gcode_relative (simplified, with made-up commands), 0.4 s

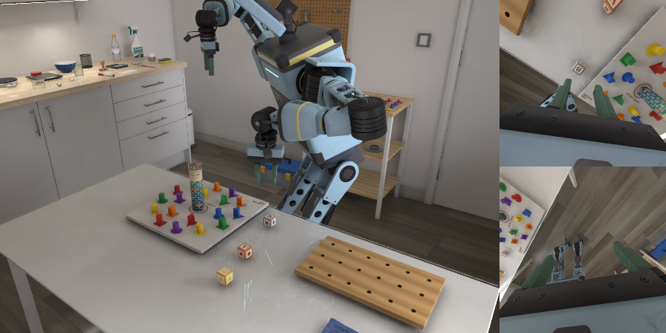R 361 -237 425, 0 0 -100, 0 -100 0, 110. L 283 376 179, 0 -1 -100, 90 -43 0, 42. Base. Camera 615 1527 778, -21 -88 -42, -97 24 -1

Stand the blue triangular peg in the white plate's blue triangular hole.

M2
